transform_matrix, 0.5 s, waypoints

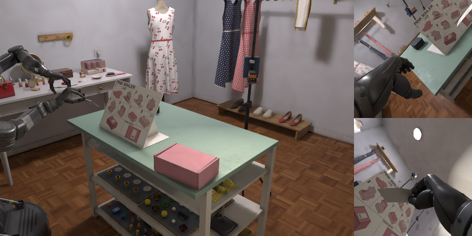R 552 -148 1038, 93 7 -35, 31 33 89, 0, tips 15 39 124, 21 51 125, 3 49 125, -13 47 121, -28 49 110. L 457 173 1004, 21 0 -98, -98 0 -21, 67, tips 15 -6 125, 21 -88 125, 4 -88 125, -13 -89 122, -27 -89 109. Base. Camera 452 -1695 1516, 35 86 -37, 93 -38 0
right matrix: -0.175 0.315 0.933 0.552 0.942 0.328 0.066 -0.148 -0.285 0.891 -0.354 1.038; gripper: 0.000; thumb: 0.015 0.039 0.124; index: 0.021 0.051 0.125; middle: 0.003 0.049 0.125; ring: -0.013 0.047 0.121; little: -0.028 0.049 0.110
left matrix: -0.003 -0.977 0.213 0.457 -1.000 0.002 -0.004 0.173 0.003 -0.213 -0.977 1.004; gripper: 0.067; thumb: 0.015 -0.006 0.125; index: 0.021 -0.088 0.125; middle: 0.004 -0.088 0.125; ring: -0.013 -0.089 0.122; little: -0.027 -0.089 0.109
base: 0.000 0.000 0.000

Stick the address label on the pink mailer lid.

right matrix: -0.176 0.315 0.933 0.553 0.943 0.326 0.067 -0.150 -0.283 0.891 -0.354 1.037; thumb: 0.015 0.045 0.122; index: 0.021 0.046 0.124; middle: 0.004 0.046 0.123; little: -0.028 0.048 0.110
left matrix: -0.003 -0.977 0.212 0.458 -1.000 0.003 -0.001 0.172 0.000 -0.212 -0.977 1.003; thumb: 0.015 -0.007 0.125; little: -0.027 -0.090 0.109
base: 0.077 -0.110 -0.076
